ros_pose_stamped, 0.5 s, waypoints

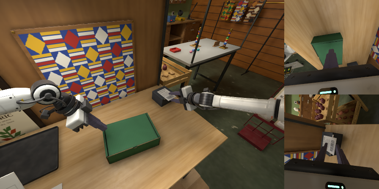R 661 -332 869, 80 19 -57, -53 -22 -82, 36. L 477 85 924, 6 -42 -91, 99 14 0, 0. Base. Camera 153 -18 1364, 75 -17 -64, -22 -98 0
right_pose: {position: {x: 0.6613, y: -0.3324, z: 0.8690}, orientation: {x: -0.718, y: 0.520, z: -0.303, w: 0.349}}
right_gripper: {position: 0.0360}
left_pose: {position: {x: 0.4772, y: 0.0855, z: 0.9245}, orientation: {x: 0.639, y: 0.738, z: -0.142, w: 0.164}}
left_gripper: {position: 0.0000}
base: {forward: 0.0000, left: 0.0000, turn_left: 0.000}

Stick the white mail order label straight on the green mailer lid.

right_pose: {position: {x: 0.6612, y: -0.3324, z: 0.8692}, orientation: {x: -0.719, y: 0.519, z: -0.303, w: 0.349}}
right_gripper: {position: 0.0000}
left_pose: {position: {x: 0.4771, y: 0.0855, z: 0.9242}, orientation: {x: 0.638, y: 0.739, z: -0.142, w: 0.165}}
base: {forward: -0.0001, left: 0.0000, turn_left: 0.000}
